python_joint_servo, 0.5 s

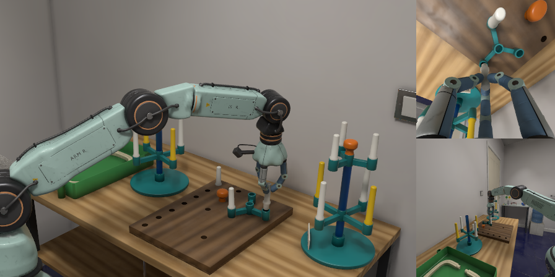R joints 53 51 42 12 78 -43, 419 -526 132, 8 0 -100, 98 -20 8, 8, tips 0 -12 146, 10 6 146, -11 6 146. Torso joints 214. Base. Camera -902 -734 821, 89 26 -38, 29 -96 2
arm.servo_j([0.917, 0.895, 0.741, 0.208, 1.355, -0.747])
arm.gripper.move(0.008)
arm.move_thumb(0.000, -0.012, 0.146)
arm.move_index(0.010, 0.006, 0.146)
arm.move_middle(-0.011, 0.006, 0.146)
torso.move(0.214)
base.move(0.000, 0.000, 0.000)

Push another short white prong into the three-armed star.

arm.servo_j([0.917, 0.901, 0.769, 0.213, 1.318, -0.755])
arm.gripper.move(0.021)
arm.move_thumb(0.000, 0.011, 0.131)
arm.move_index(-0.020, -0.010, 0.121)
arm.move_middle(0.019, -0.013, 0.120)
